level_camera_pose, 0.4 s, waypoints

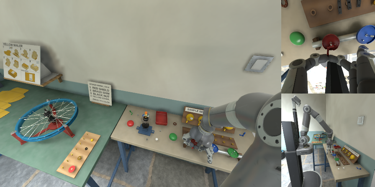R 316 669 329, -3 100 2, 85 3 -53, 0, tips 0 -13 158, 30 102 174, 0 10 161, -30 96 176. Base. Camera 734, 0 62 78, 100 0 0
R579667332497600502585503447000t500500500i500500500m500500500r500500500 B500500500

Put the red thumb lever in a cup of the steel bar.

R579668332t500505497i500505496m500493497r500498500
